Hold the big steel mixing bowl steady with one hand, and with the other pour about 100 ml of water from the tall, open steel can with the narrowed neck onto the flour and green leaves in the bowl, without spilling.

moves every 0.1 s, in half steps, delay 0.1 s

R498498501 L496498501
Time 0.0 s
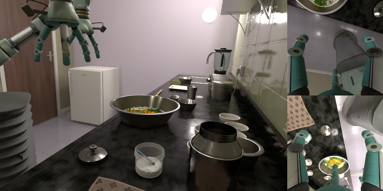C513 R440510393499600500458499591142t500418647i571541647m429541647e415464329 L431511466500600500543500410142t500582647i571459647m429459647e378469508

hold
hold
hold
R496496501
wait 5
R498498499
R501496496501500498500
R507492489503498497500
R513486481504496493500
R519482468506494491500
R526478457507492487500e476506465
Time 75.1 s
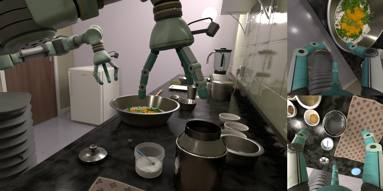C513 R517522361520598498445510417142t500418646i571541647m429541647e441490343 L454541494532594489588466468067t500541647i536479647m464480646e375502536

hold
hold
hold
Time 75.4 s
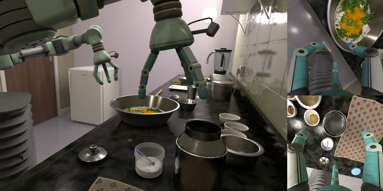C513 R517522361520598498445510417142t500418646i571541647m429541647e441490343 L454541494532594489588466468067t500541647i536479647m464480646e375502536

done
